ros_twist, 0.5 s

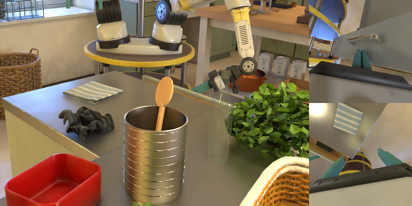R 536 -195 460, 0 0 -100, 0 -100 0, 110. L 483 237 100, -8 -86 -50, 100 -9 0, 3. Camera 2076 65 687, -93 1 -37, 0 100 3

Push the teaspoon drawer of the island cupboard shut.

right_twist: {linear: {x: 0.000, y: -0.001, z: 0.000}, angular: {x: 0.00, y: 0.00, z: 0.00}}
right_gripper: {position: 0.110}
left_twist: {linear: {x: 0.163, y: -0.162, z: 0.000}, angular: {x: -0.01, y: 0.00, z: 0.01}}
left_gripper: {position: 0.007}
